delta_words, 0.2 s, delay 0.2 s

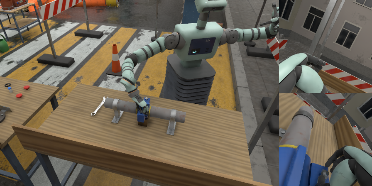R 17 814 861, 0 100 -1, 70 -1 -72, 13, tips 14 22 90, 14 58 92, 5 36 62. L 730 410 1137, -91 28 -31, -29 10 95, 81, tips 13 10 103, 18 -89 104, 3 -89 105. Base. Camera 1760, 0 61 79, 100 0 0

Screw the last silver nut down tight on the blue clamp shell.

R left 4 down 1 near 3 tipaway 0 open 1t500499500i500501500m500500500 L left 2 near 1 tipaway 0 B500500500
